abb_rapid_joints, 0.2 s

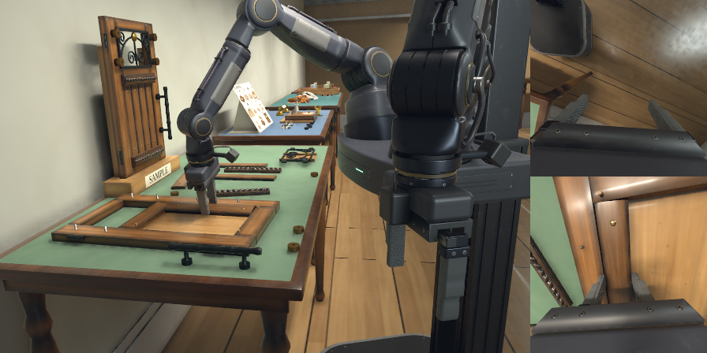R joints -18 68 -14 80 -22 45 53, 517 -123 31, -8 -17 -98, 39 90 -19, 47. L joints 42 23 -14 107 -11 35 -46, 282 521 133, 0 0 -100, 0 100 0, 110. Torso joints 579. Base. Camera 517 934 385, -14 -96 -26, -99 15 -4
T_ROB_R: MoveAbsJ [-17.9,68.2,-13.7,80.4,-22.2,45.3,52.9], vmax, fine, tool0;
T_ROB_R: g_MoveTo 46.8;
T_ROB_L: MoveAbsJ [41.8,22.7,-14.3,107.0,-10.6,35.0,-46.4], vmax, fine, tool0;
T_ROB_L: g_MoveTo 110.0;
Set_torso [578.7];
Set_base [0.0,0.0,0.0];

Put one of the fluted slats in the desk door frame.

T_ROB_R: MoveAbsJ [-17.8,68.2,-13.8,80.2,-22.2,45.3,52.9], vmax, fine, tool0;
T_ROB_R: g_MoveTo 55.9;
Set_base [0.1,0.1,0.0];
